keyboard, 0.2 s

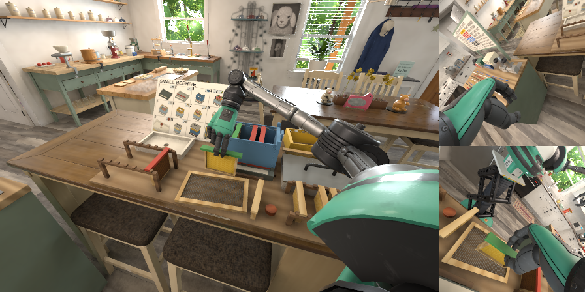R 15 328 465, -16 99 5, -30 0 -95, 16, tips 15 31 124, 24 62 126, 6 62 125, -10 42 56, -22 42 51. L -523 146 -34, 0 100 0, 59 0 -81, 25, tips 15 -26 125, 24 -67 126, 7 -67 126, -10 -40 66, -21 -39 59. Base. Head -36 32. Camera 1418, 1 56 83, 100 -2 0

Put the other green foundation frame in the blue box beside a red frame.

R> d18 r24 w13 e8 x15
